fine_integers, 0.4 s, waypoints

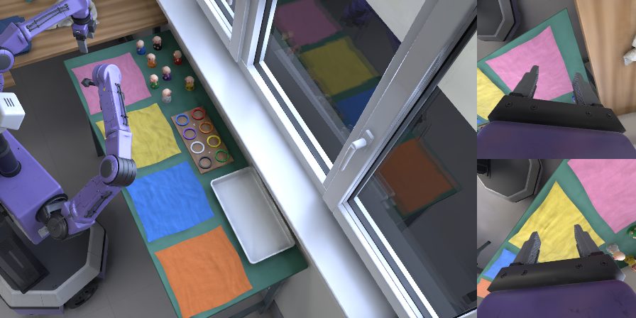R 449 -33 861, 0 0 -100, 82 58 0, 67. L 576 277 885, 0 0 -100, 82 58 0, 67. Base. Camera -119 -975 2410, 43 27 -86, 68 -72 11
44875,-3337,86082,-14427,-27879,35,6704,57584,27669,88495,-14451,-27887,19,6704,0,0,0

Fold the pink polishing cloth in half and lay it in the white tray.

49411,413,84089,-19532,-24647,-31,6105,59490,26776,85488,-19424,-24663,34,6105,0,0,0
